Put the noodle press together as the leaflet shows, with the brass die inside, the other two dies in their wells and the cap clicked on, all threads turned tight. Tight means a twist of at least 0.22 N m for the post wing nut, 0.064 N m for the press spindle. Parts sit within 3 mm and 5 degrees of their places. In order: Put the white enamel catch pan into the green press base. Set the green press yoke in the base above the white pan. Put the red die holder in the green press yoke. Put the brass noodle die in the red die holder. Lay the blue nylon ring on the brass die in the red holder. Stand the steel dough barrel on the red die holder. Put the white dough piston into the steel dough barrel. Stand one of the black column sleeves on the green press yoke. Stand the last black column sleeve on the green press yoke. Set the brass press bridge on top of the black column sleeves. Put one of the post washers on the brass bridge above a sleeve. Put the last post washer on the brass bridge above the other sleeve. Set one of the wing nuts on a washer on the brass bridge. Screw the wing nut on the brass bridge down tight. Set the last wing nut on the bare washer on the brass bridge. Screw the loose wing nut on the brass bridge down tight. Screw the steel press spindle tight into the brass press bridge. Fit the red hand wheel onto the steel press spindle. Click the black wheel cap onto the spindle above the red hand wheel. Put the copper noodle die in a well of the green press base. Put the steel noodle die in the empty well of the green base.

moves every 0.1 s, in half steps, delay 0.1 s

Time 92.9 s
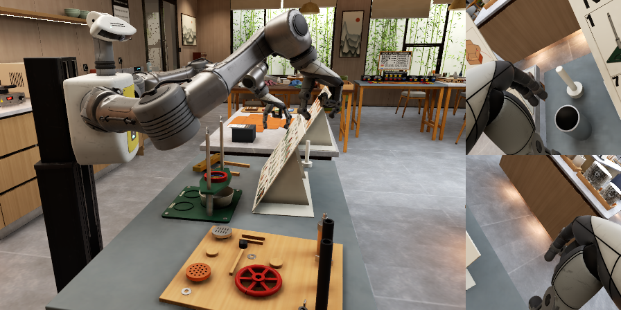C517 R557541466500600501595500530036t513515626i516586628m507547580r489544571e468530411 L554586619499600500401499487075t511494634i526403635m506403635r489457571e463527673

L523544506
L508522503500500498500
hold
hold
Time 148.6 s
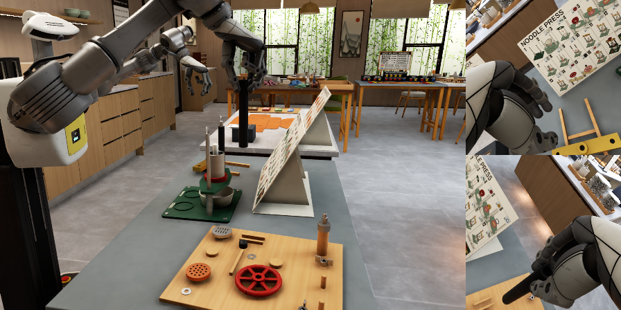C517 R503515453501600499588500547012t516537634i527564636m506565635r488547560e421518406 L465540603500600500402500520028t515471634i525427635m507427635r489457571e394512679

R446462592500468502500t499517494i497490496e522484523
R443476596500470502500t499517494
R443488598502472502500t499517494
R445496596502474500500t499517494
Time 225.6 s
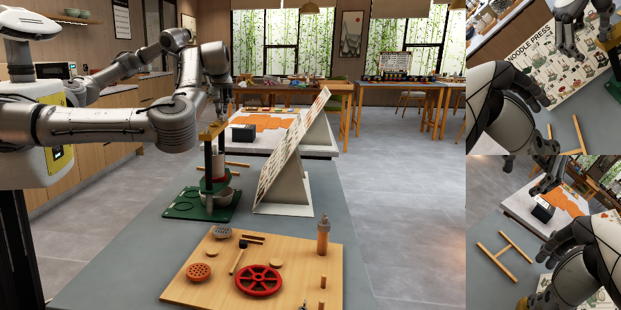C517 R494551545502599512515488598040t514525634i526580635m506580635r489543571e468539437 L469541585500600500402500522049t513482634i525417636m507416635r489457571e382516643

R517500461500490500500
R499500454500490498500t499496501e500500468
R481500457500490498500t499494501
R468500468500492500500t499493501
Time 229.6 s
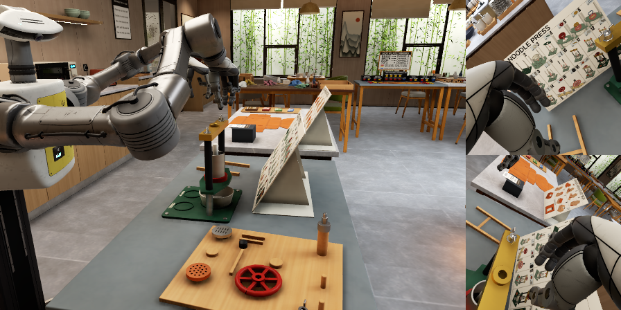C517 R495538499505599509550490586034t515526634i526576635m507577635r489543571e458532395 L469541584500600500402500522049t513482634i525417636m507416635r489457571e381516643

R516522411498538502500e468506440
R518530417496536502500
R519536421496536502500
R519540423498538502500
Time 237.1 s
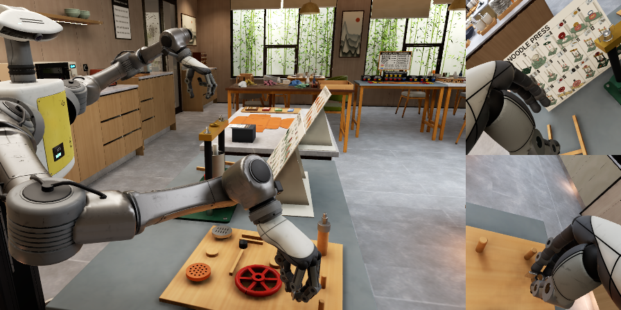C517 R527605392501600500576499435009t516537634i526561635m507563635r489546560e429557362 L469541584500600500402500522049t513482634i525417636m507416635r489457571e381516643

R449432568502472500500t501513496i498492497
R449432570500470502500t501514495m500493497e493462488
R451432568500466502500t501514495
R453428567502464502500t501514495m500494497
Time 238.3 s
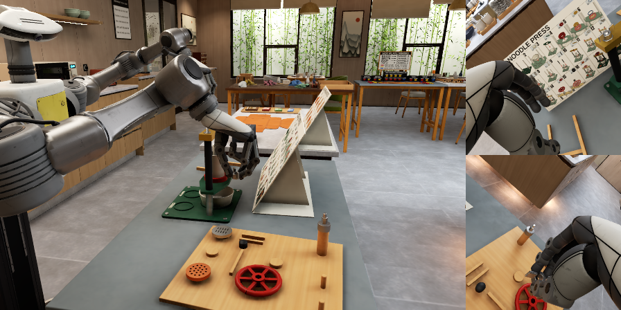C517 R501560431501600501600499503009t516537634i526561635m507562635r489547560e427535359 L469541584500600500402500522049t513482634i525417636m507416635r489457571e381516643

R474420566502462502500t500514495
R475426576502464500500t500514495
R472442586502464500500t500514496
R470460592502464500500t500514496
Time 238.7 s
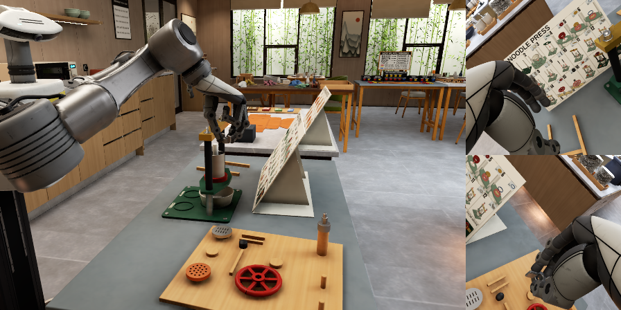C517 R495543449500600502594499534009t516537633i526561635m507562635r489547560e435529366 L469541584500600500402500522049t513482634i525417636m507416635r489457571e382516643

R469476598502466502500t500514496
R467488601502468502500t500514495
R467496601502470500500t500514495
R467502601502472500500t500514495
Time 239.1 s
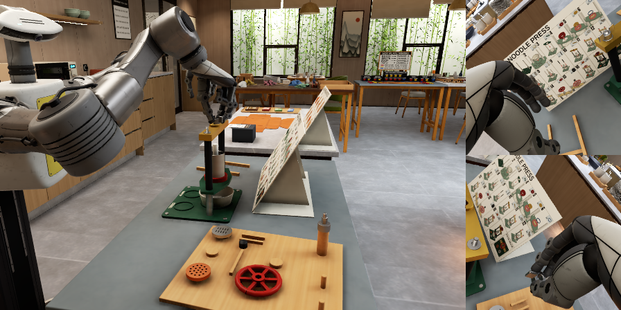C517 R489540468499600502585500553009t516537634i526561635m507562635r489547560e447529378 L470541584500600500402500522049t513482634i525417636m507416635r489457571e382516643

R466510595502476500500t500511497i498494498m500495498
R470514582502480500500t500513496i498493497
R480518554502486500500t499511497i499494498
R490520525t499510497m500496498
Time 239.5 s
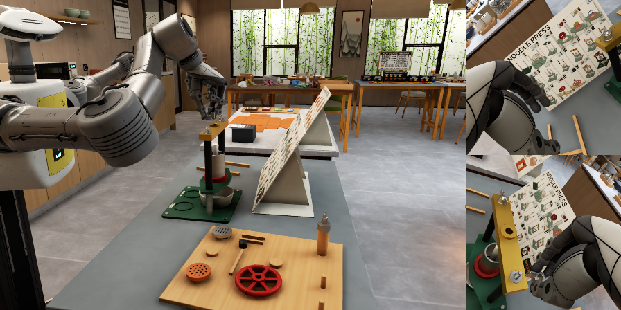C517 R483543488498600502575500567009t516537634i525561635m507562635r489547560e455531390 L470541584500600500402500522049t513482634i525417636m507416635r489457571e381516643

R494514506502498500500t499509497i499495498
Rt499510497
Rt499510497
Rt499510497
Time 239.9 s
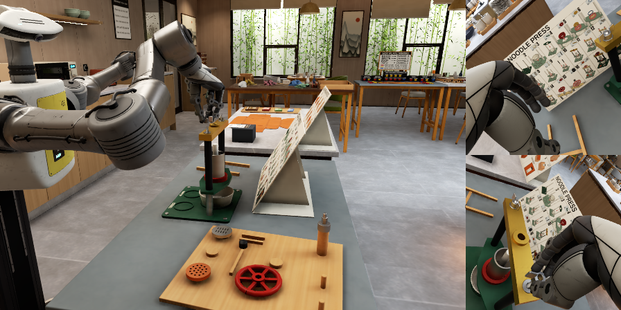C517 R482545490498600503573499568009t516536634i526561635m507562635r489547560e455533390 L469541584500600500402500522049t513482634i525417636m507416635r489457571e381516643

Rt499510497
Rt499510497
R498498496t499510497
Rt499510497
R498498496t499510497
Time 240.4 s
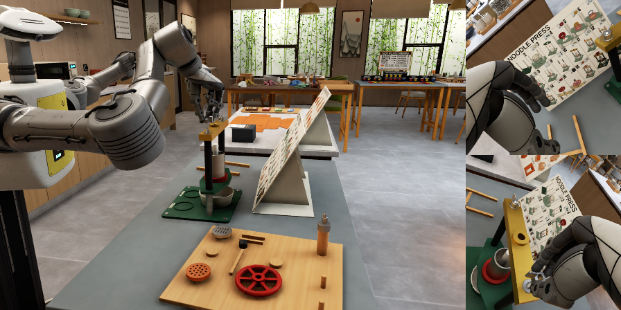C517 R482545489498600503573499568009t516536634i526561635m507562635r489547560e455533390 L469541584500600500402500522049t513482634i525417636m507416635r489457571e381516643

Rt499510497
Rt499510497
Rt499510497
R498504498t499510497
R500512498500500502500t499510497
R500514496t499510497
R500508496t499510497
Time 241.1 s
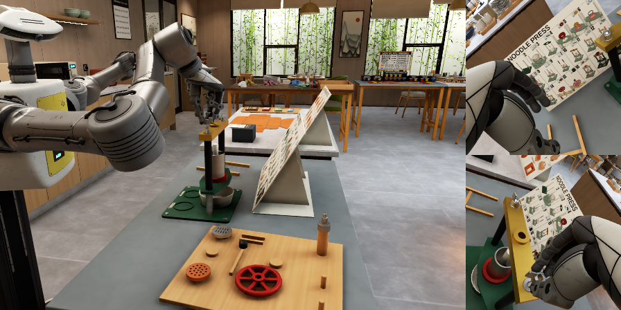C517 R482547489497600503573500568009t516536634i526561635m507562635r489547560e455534390 L469541584500600500402500522049t513482634i525417636m507416635r489457571e381516643

Rt499510497
R496498498t499510497
Rt499510497
R496500500t499510497
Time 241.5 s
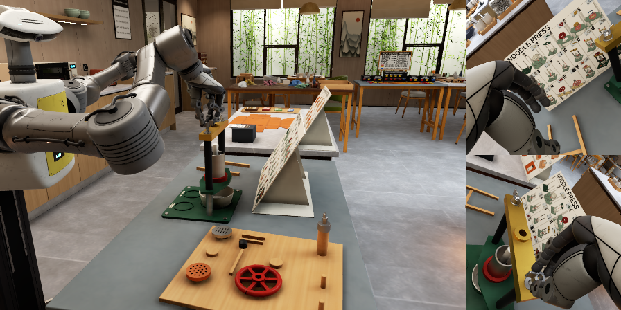C517 R482548489497600503573500568009t516536634i526561635m507562635r489547560e455534389 L469541584500600500402500522049t513482634i525417636m507416635r489457571e381516643

R498500500t499510497
R500500500t499510498i499495499
R502500500t499510498
R502500498t499510497
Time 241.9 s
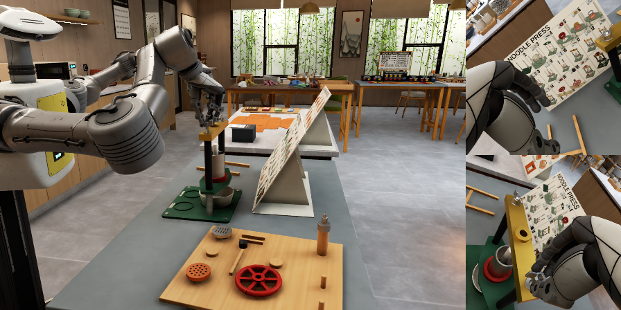C517 R482548490497600503573500568009t516536634i526561635m507562634r489547560e455534390 L469541584500600500402500522049t513482634i525417636m507416635r489457571e381516643

R500500496t499510497
R496500496t499510497
Rt499510497
R496500498t499510497
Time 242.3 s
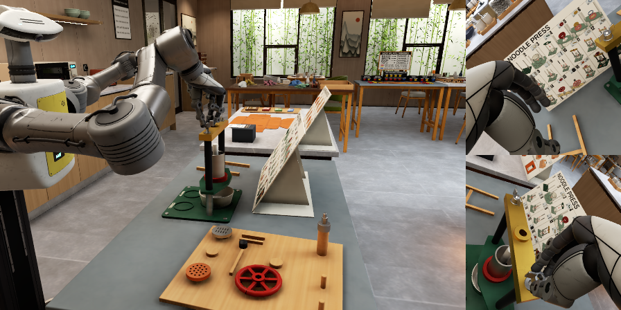C517 R482549489497600503573500568009t516536634i526561636m507562635r489547560e455535390 L469541584500600500402500522049t513482634i525417636m507416635r489457571e381516643

R498500498t499510497
Rt499510497
Rt499510497
R498504498t499510497
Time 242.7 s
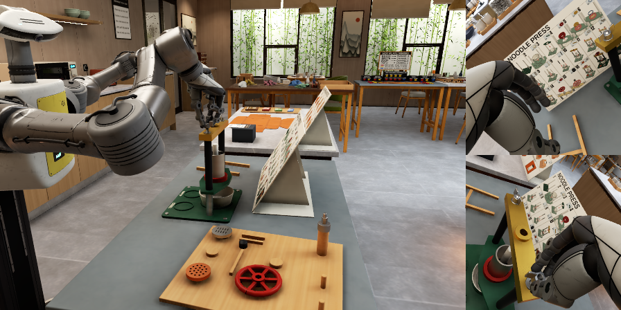C517 R482549489497600503573500568009t516536634i526561636m507562635r489547560e455535390 L469541584500600500402500522049t513482634i525417636m507416635r489457571e381516643

R498512498502500502500t498510497
R498514498t498510497
Rt498510497
Rt498509497
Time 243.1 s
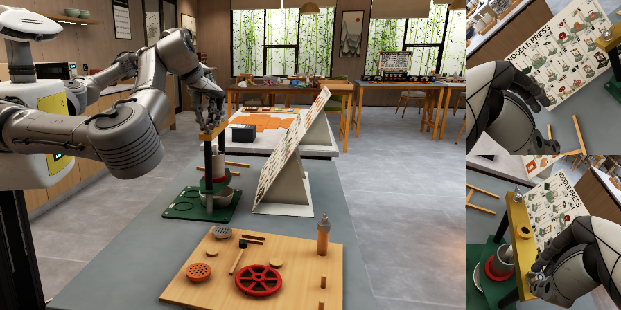C517 R483551489496600504574500568009t516537634i526561636m507563635r489547560e455537389 L470541584500600500402500522049t513482634i525417636m507416635r489457571e381516643

Rt499511496i499494497
Rt499512496i498493497m499494498
Rt499506498i499497499m500497499
Rt500500501i500500501m501500500
Rt500499500i500501500m500501500
R498500498t500499500m500501500
Ri500501500m500501500
Rt500499500i500501500m500501500
Rt499495500i500505500m500505500
Rt499492500i500511500m500510500r500498505
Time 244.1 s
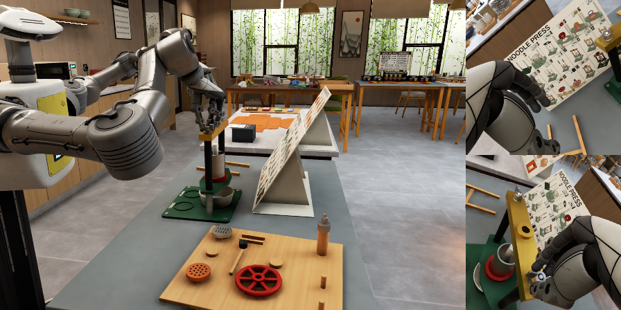C517 R483551489496600504573500568014t516535634i526564636m507565635r489547560e455537389 L469541584500600500402500522049t513482634i525417636m507416635r489457571e381516643

Rt498490500i500513500m500512500
Rt498489500i500512500m500511500r500499506
Rt499493500r500499506
Rt500497500r500499505
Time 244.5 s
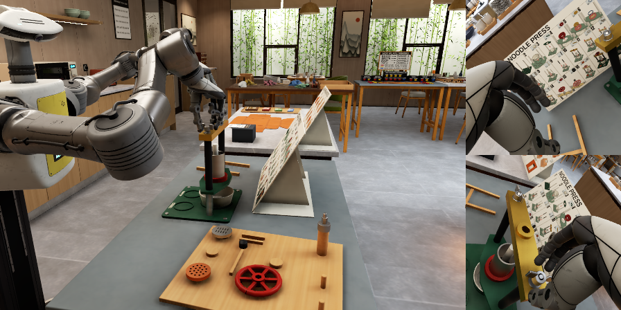C517 R482551489496600504573500568040t514522634i526578636m507579635r489545566e455537389 L469541584500600500402500522049t513482634i525417636m507416635r489457571e381516643

hold
Rr500499502
R500498502498500498500
R503496508494500494500
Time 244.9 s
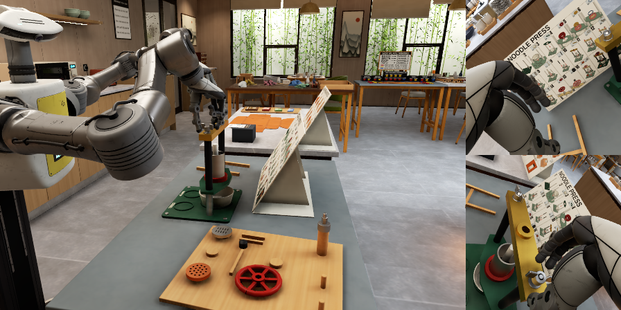C517 R483551490497600503573500568043t514521634i526580636m507580635r489543571e455536389 L469541584500600500402500522049t513482634i525417636m507416635r489457571e381516643

R499494518495498492500
R492496531500496494500
R493496537504492494500
R504496536506492494500
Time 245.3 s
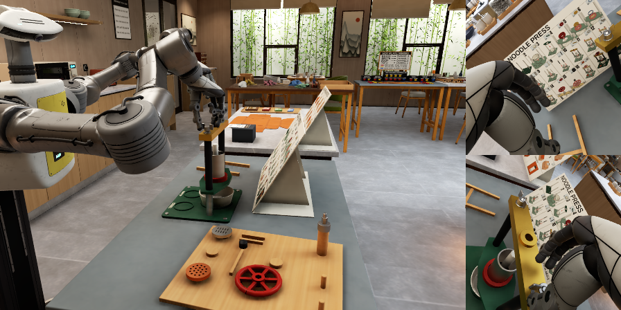C517 R482551496502600502571498570044t514520634i526580636m507580635r489543571e458536395 L469541584500600500402500522049t513482634i525417636m507416635r489457571e381516643

R518498527506492496500
R529498516506490496500
R534498500506490496500t501505500
R533498482506492496500t501506499
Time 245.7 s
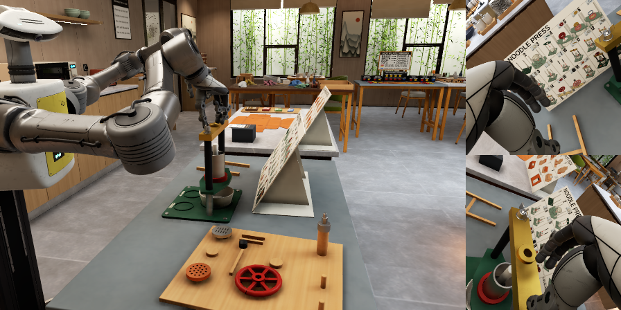C517 R488550500504600505566493575045t513520634i526580636m507580635r489543571e459538397 L469541585500600500402500522049t513482634i525417636m507416635r489457571e381516643

R526498466506492496500
R509498457506492494500t500501500
R491500457506490496500t499497501
R475500462502490498500t499495501
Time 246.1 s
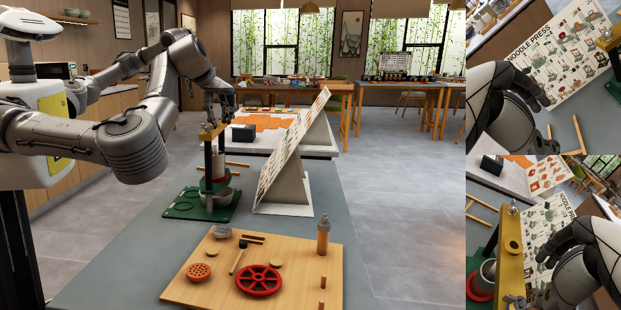C517 R490550493507599510560488579037t515527634i526580636m507580635r489543571e455541390 L470541584500600500402500522049t513482634i525417636m507416635r489457571e381516643

R464500476500490500500t499493501
R457500493500490500500t499492501
R461500509500492500500
R467498522500492500500t499496500
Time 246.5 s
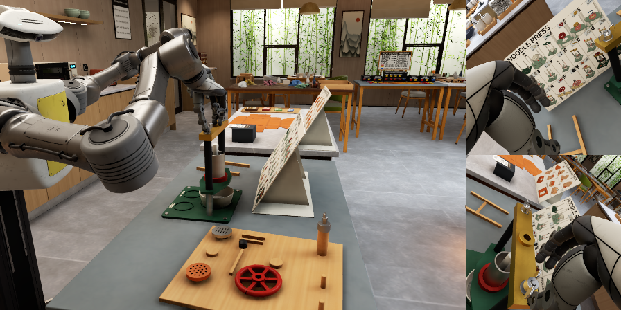C517 R483550492507599510555488583045t513519635i526580636m507580635r489543571e453541386 L469541584500600500402500522049t513482634i525417636m507416635r489457571e381516643

R478498534500490502500
R495498538500492502500
R510500535500492500500t500502499
R524500524502492500500t501505499
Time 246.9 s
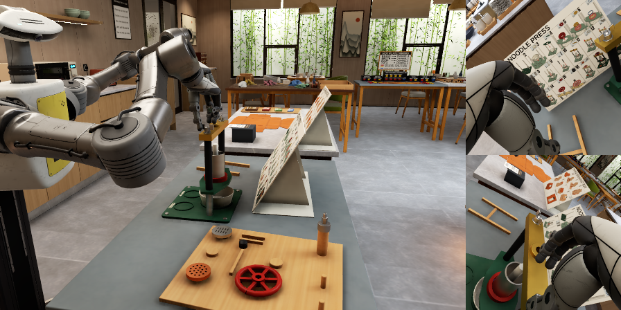C517 R483550500506599510549488586050t513514634i526580636m507580635r489543571e457541392 L469541584500600500402500522049t513482634i525417636m507416635r489457571e381516643

R533498510502492500500t501507499
R538498493500492498500t501507500
R536500473500490498500t501506500
R521500460502490500500t500502500
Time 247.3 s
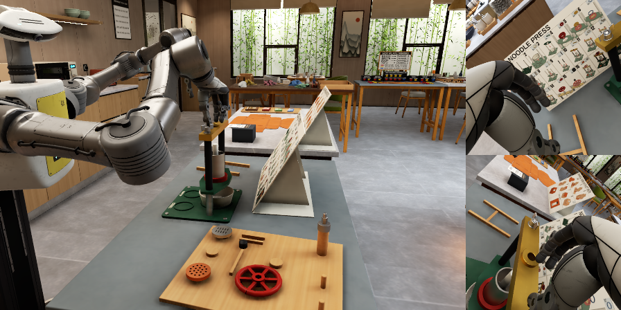C517 R489550500505599511544488589040t514524633i526580636m507580635r489543571e457541394 L469541585500600500402500522049t513482634i525417636m507416635r489457571e382516643

R503500458502490500500
R485500459500490498500t499495501
R472500468500492500500t499494501
R461500481500492500500t499493501
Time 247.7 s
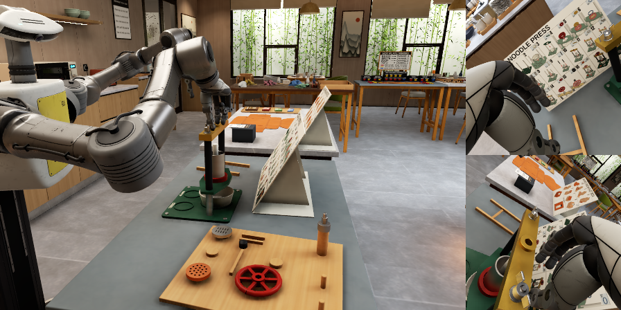C517 R487550492505599512538488592040t514525634i526580636m507580635r489543571e454542387 L470541584500600500402500522049t513482634i525417636m507416635r489457571e381516643

R458500497500490500500t499494501
R461498515500490500500t499495501
R472498528500492500500
R487500537500492500500
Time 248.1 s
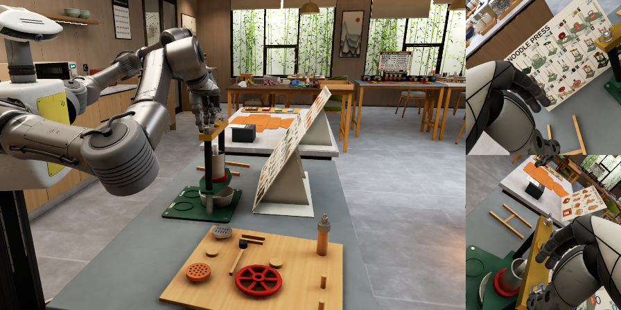C517 R479551495504599512531488594048t513516635i526580636m507580635r489543571e454542387 L469541584500600500402500522049t513482634i525417636m507416635r489457571e381516643

R502500536500492502500t501503499
R518498531500492502500t501505499
R529498518500492500500t501507499
R536498503502492498500t501507499
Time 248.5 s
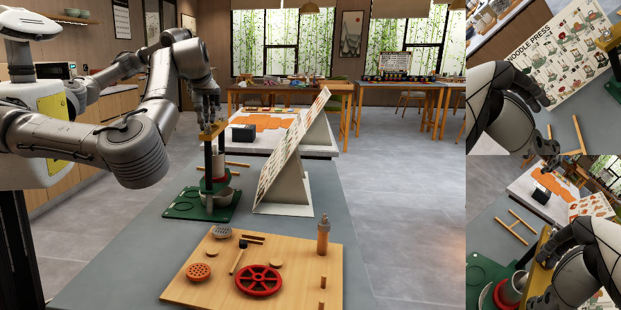C517 R483550501503599511526488596044t514520634i526580636m507580635r489543571e458542394 L469540585501600500402500522049t513482634i525417636m507416635r489457571e381516643

R539500483502490498500t501505499
R528500468500490500500t500501500
R511500459500490500500e488498477
R495500456500490498500t499495501
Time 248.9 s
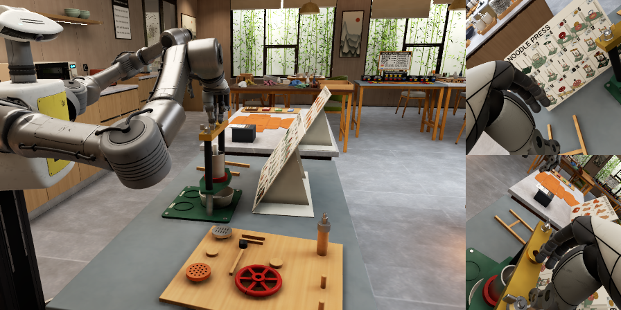C517 R488551496502599512518488598037t515527633i526580636m507580635r489543571e457542392 L470541585500600500402500522049t513482634i525417636m507416635r489457571e381516643

R479500461500492498500t499493501
R466500472500492500500t499492501
R459500489500490502500
R458500505500490502500t499496501
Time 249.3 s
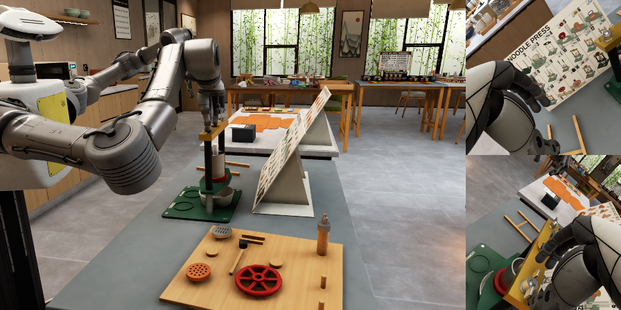C517 R482551492502599512513488598045t514520634i526580636m507580635r489543571e454543387 L470541584500600500402500522049t513482634i525417636m507416635r489457571e381516643

R465498520500492500500
R476498534500492500500
R493498537500492500500t501503500
R508498535500492500500t501505499
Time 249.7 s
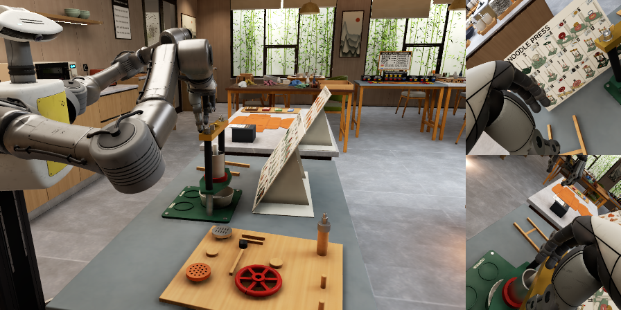C517 R478551498501599512506488599049t513515635i526580636m507580635r489543571e456543392 L469541584500600500402500522049t513482634i525417636m507416635r489457571e381516643

R522500525502492500500t501507499
R533500512502490500500t501507499
R542500495502490500500t501505499
R537500479500490500500
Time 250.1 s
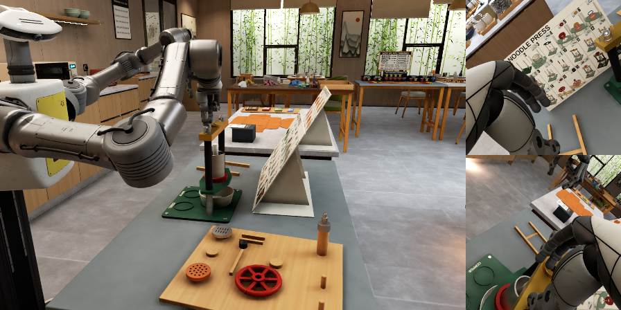C517 R483551501499599513500487599040t514525634i526580636m507580635r489543571e459543397 L469541585500600500402500522049t513482634i525417636m507416635r489457571e382516643

R522500464500490498500t500498500
R505500456500492498500t499495501
R487500457500492500500t499494501
R473500464500490500500t499493501
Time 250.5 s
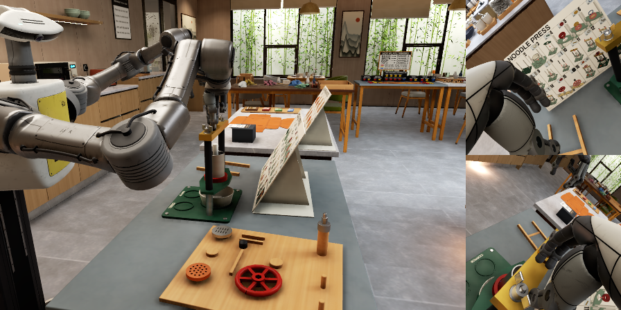C517 R485551493499599512492488599041t514524634i526580636m507580635r489543571e457544393 L470541584500600500402500522049t513482634i525417636m507416635r489457571e381516643

R464498478500490500500t499494501
R458498497500492500500
R459500511500494500500
R469498518
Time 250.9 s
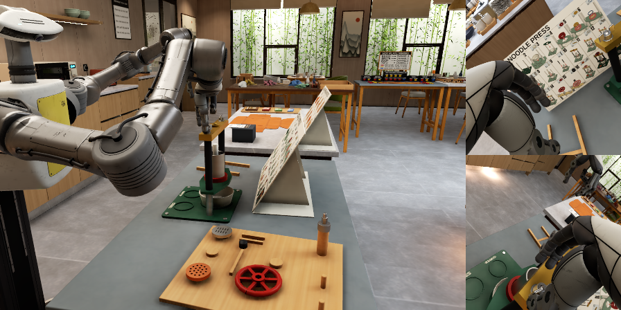C517 R478551492499599512487488598047t513517635i526580636m507580635r489543571e456545390 L469541584500600500402500522049t513482634i525417636m507416635r489457571e381516643

R480498523t500502500
R490498527t501504499
R500500526t501506499
R510498521t501507499
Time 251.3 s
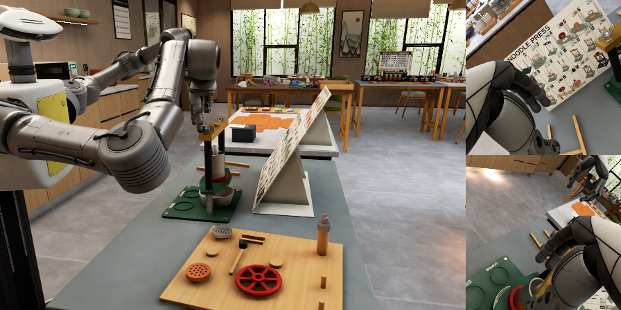C517 R476551498498599512487488598049t513516634i526580636m507580635r489543571e458544394 L469541584500600500402500522049t513482634i525417636m507416635r489457571e381516643

R515498517t501508500
R517498511t501509499
R519498507t502509499
R522498504t502510499
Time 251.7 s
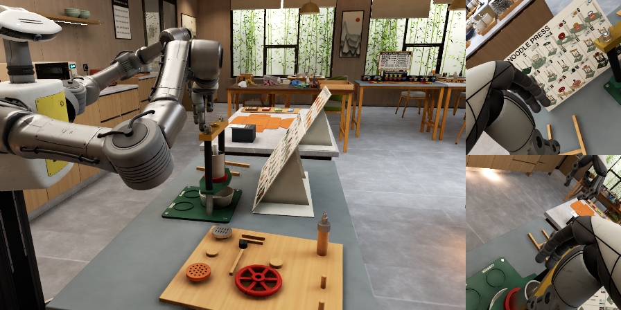C517 R477551500498599512488488599048t513517634i526580636m507580635r489543571e459544397 L469540584501600500402501522049t513482634i525417636m507416635r489457571e382516643

R522498504t502511499
R522498504t502511499
Rt502511499
Rt502511499
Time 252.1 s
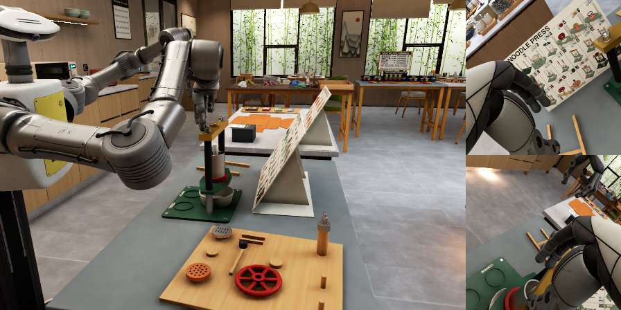C517 R479551500498599512490488599043t514522634i526580636m507580635r489543571e459544397 L469540584501600500402500522049t513482634i525417636m507416635r489457571e382516643

hold
hold
R502498500
R496498498
